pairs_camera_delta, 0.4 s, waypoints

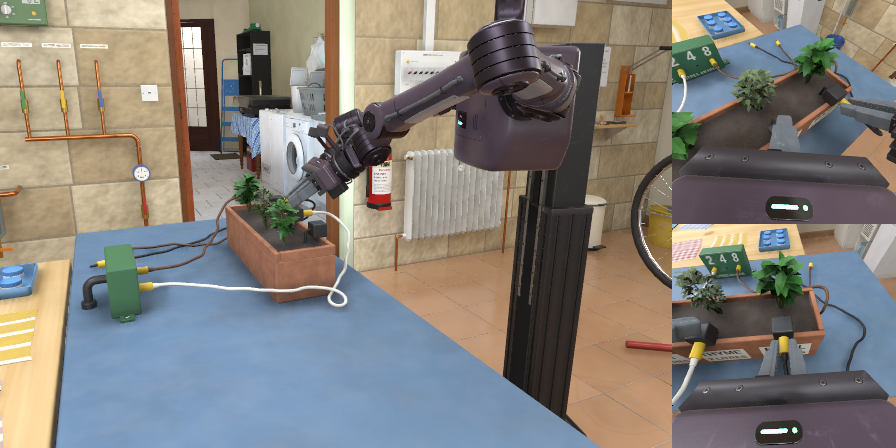R -108 -64 1286, -73 67 -15, -41 -25 88, 13. L -88 -50 1153, -77 52 37, 27 -25 93, 0. Base. Camera 1222, 0 -96 -27

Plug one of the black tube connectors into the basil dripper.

R: position x=-8 y=+0 z=-3 rotation rx=-0.3 ry=+0.2 rz=+0.4 grip=-13 | L: position x=+2 y=+20 z=+3 rotation rx=-0.3 ry=+1.2 rz=-3.1 grip=+1 | base forward=+0 left=+0 turn_left=+0.0
